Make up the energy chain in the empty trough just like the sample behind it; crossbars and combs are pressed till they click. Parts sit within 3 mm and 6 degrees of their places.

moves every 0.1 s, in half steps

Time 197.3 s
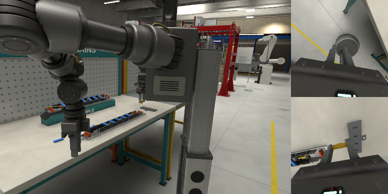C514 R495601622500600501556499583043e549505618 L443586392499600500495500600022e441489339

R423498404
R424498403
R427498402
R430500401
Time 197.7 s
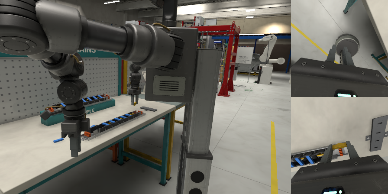C514 R481601603500600501556499583043e530503622 L443586392499600500495500600022e441489339

R431500402
R431500400
R434500399
R436498396
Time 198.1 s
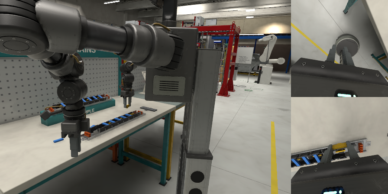C514 R468601584500600500556500583043e506502620 L443586392500600500495500600022e441489339

R438500395
R438500395
R441500394
R444498394
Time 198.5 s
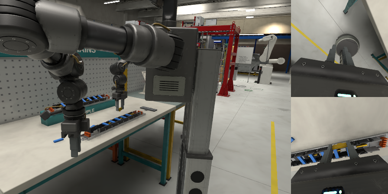C514 R456602564500600500556500583043e480504612 L443586392500600500495500600022e441489339

R445498392e375502424
R446500390e379498414
R448500391
R449498390e398496400
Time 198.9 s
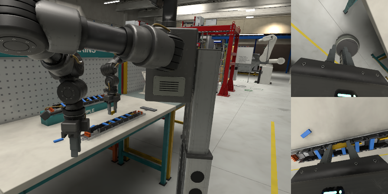C514 R448602546500600500556500583043e457504595 L443586392500600500495500600022e441489339

R452498389e407496396
R454500389e416496393
R457502388
R459506392
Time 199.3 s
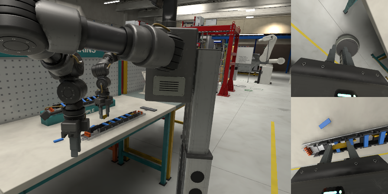C514 R439601525500600500556500583043e441504575 L443586392500600500495500600022e441489339

R467518410
R476530433
R487538464
R494536487
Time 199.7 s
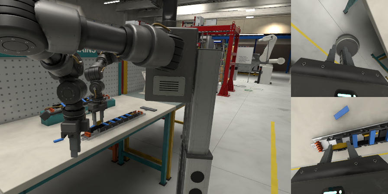C514 R433605508500600500556499583043e435509561 L443586392500600500495500600022e441489339

R500524500
hold
hold
hold
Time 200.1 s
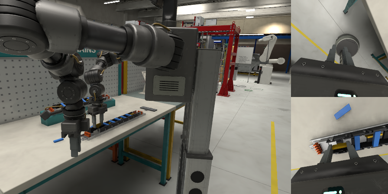C514 R433609508500600500556500583043e435511561 L443586392500600500495500600022e441489339

R497510501
R496520502500502500500
R499524502
R500518500
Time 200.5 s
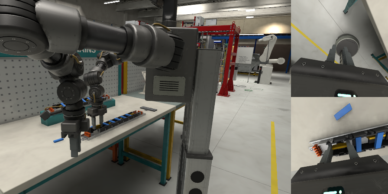C514 R432612508500600500557500582043e435513561 L443586392500600500495500600022e441489338

R500514500
R500512500
R500512500
R500510500
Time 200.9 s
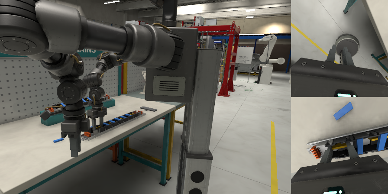C514 R433615508500600500557500582043e436515560 L443586392500600500495500600022e441489338

hold
hold
hold
R500500500500500500510
hold
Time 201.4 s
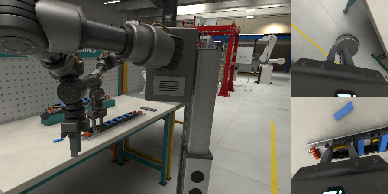C514 R432616508500600500557500582043e436516560 L443586392500600500495500600022e441489339

hold
hold
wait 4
R502476501
R497454498500496500500
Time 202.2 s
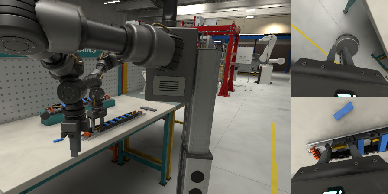C514 R433615508500600500557500582053e436515560 L443586392500600500495500600022e441489339

R473440483500480500500e486448482
R447448464500458500480e477444457
R423464447500438500500e474456436
R414482441500428500500
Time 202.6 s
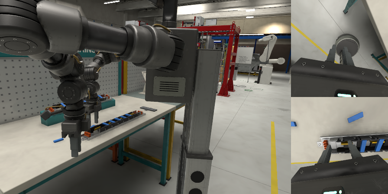C514 R424605502500600500537500593046e432506554 L444586392500600500495500600022e441489338

R411494442500424500500
R415500447500424500500
R420500447500422500500
R420500447499422502500
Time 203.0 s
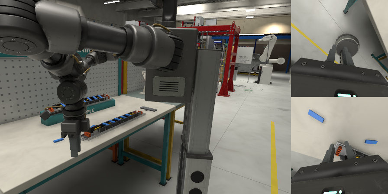C514 R408604491501600500487500599033e429503539 L443586392500600500495500600022e441489339

R418504446499424502500
R418510446499426502500
R425524450500432500500
R438536459499440502500
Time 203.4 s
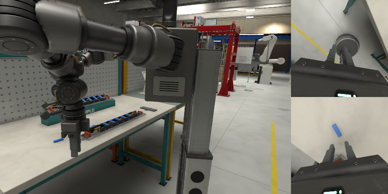C514 R395606482501600500446500584033e429504520 L443586392500600500495500600022e441489339

R460544473501456503500e512552432
R478540486501468503500e513554461
R495528497e508538484
R498514503500494500500e505514496
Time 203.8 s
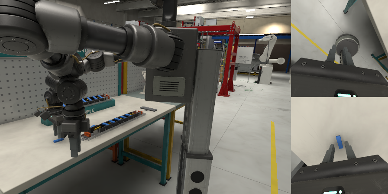C514 R388614477500600500425500566033e431513510 L443586392500600500495500600022e441489339

hold
R500500500
hold
hold
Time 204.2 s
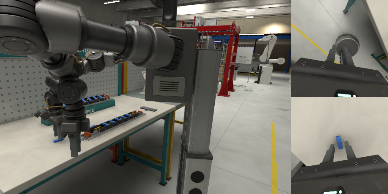C514 R387614477500600500424500565033e431513509 L443586392500600500495500600022e441489338

R502510501
R502520501
R502526501e507530493
R500522500e507528493
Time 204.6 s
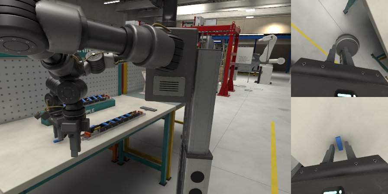C514 R388617477500600500424500565033e431516509 L443586392500600500495500600022e441489338

R500518500e508522495
R500510500
R502504501
hold
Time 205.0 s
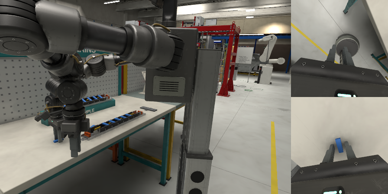C514 R388619477500600500424500565033e432519508 L443586392500600500495500600022e441489338

R500500500500500500467
R500500500
hold
hold
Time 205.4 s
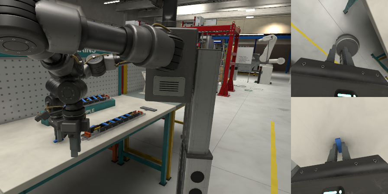C514 R388619477500600500424500565014e432519508 L443586392500600500495500600022e441489338

hold
hold
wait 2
R500476500500502500500
R505452503500508500500
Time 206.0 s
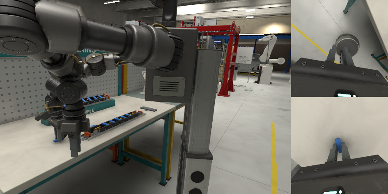C514 R388619477500600500425500566014e432518508 L443586392500600500495500600022e441489338

R524430515500528500500
R548430528500550500500
R568444543500566500500
R580468550498572499500
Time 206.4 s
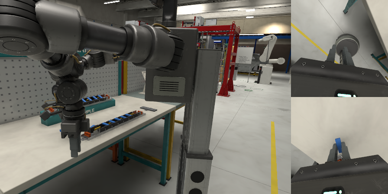C514 R397605483499600500450499587014e429509524 L443586392500600500495500600022e441489338

R586488554498576499500
R586496554501578498500
R586500552501576498500e511502576
R584502551501576498500e515498571
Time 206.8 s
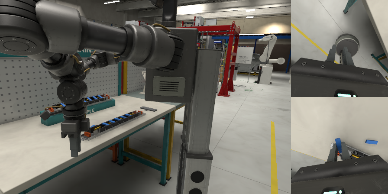C514 R412604493499600500498500600014e430511543 L443586392500600500495500600022e441489338

R586502552498576499500e516490569
R587504553499574497500e518496566
R583508552499564497500e518498558
R574512544501554498500e518514549
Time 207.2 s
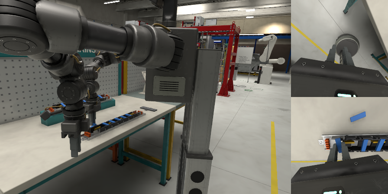C514 R428605503499600500543500590014e433510556 L443586392500600500495500600022e441489338

R555518532501540498500e515520536
R533520519501526498500
R515516510500514500500
R505508503
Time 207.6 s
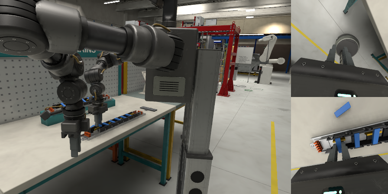C514 R434608507500600500557500582014e435513561 L443586392500600500495500600022e441489338

hold
hold
hold
R500502500
R501504498
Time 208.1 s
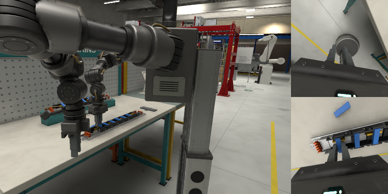C514 R434608507500600500557500582014e436514561 L443586392500600500495500600022e441489338

R501506498
R500506500
R500508500
R500508500
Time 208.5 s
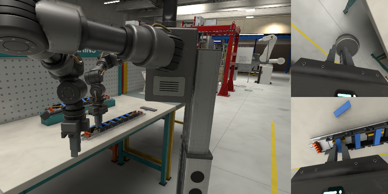C514 R434610507500600500557500582014e436515561 L443586392500600500495500600022e441489338

R500506500
hold
hold
hold
R502506501
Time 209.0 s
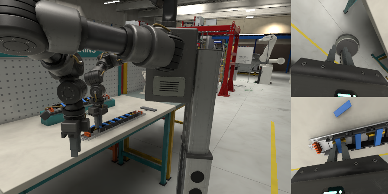C514 R434610507500600500557500582014e436515561 L443586392500600500495500600022e441489338

R502514501
R502518501
R502520501
R500520500
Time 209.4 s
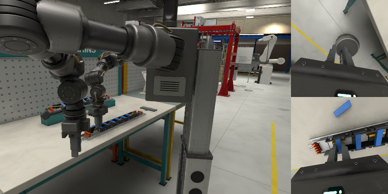C514 R434611507499600500557500582014e436516561 L444586392499600500495500600022e441489338

hold
R500512500
R500506500
R500500500
R500496500
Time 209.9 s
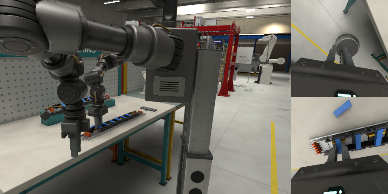C514 R434611507500600500557500582014e436516561 L443586392500600500495500600022e441489338

R500494500
hold
hold
hold
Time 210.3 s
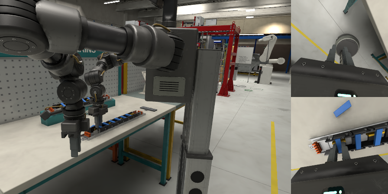C514 R434610507500600500557500582014e436515561 L443586392500600500495500600022e441489338

hold
R500502500
R500506500
hold
R500504500500500500510
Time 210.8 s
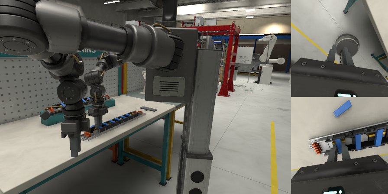C514 R434611507500600500557500582014e436516561 L443586392500600500495500600022e441489338

hold
hold
hold
R502500501
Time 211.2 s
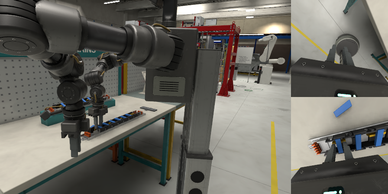C514 R434611507500600500557500582024e436516561 L443586392500600500495500600022e441489338

hold
hold
hold
R498480503500508500500
R493464507500518500509
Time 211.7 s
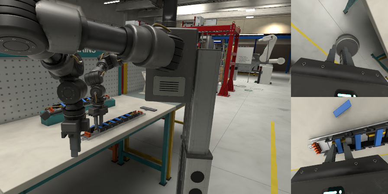C514 R434610507500600500558500582024e436515561 L443586392500600500495500600022e441489338

R483460520500540500500
R474474533500558500500e506462525
R470486545501574498500e508462529
R467492545500578500500e511474528
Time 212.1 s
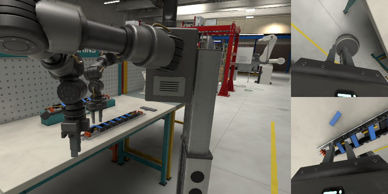C514 R430605512500600500581500558033e437509566 L443586392500600500495500600022e441489338

R468498544500580500500
R469502542500578500500
R470506545500578500500
R468510544500574500500
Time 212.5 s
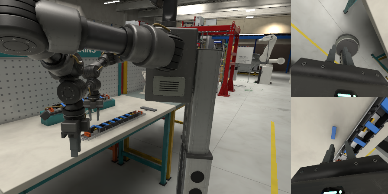C514 R424605519500600500599500516033e440509572 L443586392500600500495500600022e441489338

R473524535500564500500
R482540524500548500500
R491546514502528501500
R495540504
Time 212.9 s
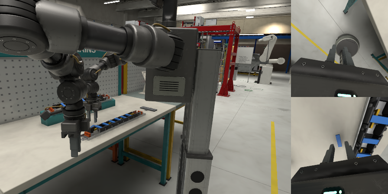C514 R420611526500600500597500475033e442514574 L443586392500600500495500600022e441489338

R498524499
hold
hold
hold
R499510502
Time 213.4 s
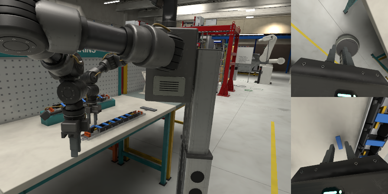C514 R419614526500600501597500474033e442516573 L443586392500600500495500600022e441489338

R499520502
R500524500e499510494
R501520498
R502516501
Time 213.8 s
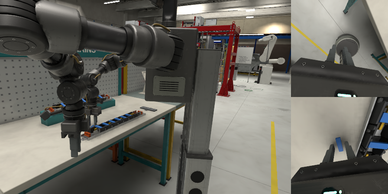C514 R419618526500600501597500474033e442518573 L443586392500600500495500600022e441489338

R502510501
R500506500
hold
hold
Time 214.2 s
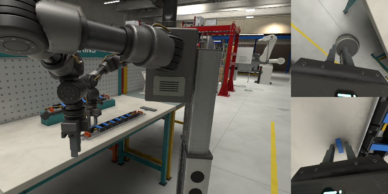C514 R419620526500600501597500474033e442519572 L443586392500600500495500600022e441489338

R500498500500500500467
hold
hold
hold
